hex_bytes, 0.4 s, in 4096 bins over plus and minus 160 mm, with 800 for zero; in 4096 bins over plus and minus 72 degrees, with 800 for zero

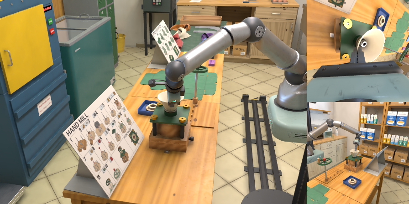R 65 629 1202, -3 87 50, -4 -50 87, 2. Base. Camera 851, -1 46 89, 100 2 0

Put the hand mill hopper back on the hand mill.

7FF7D7845800800800FFF800800800
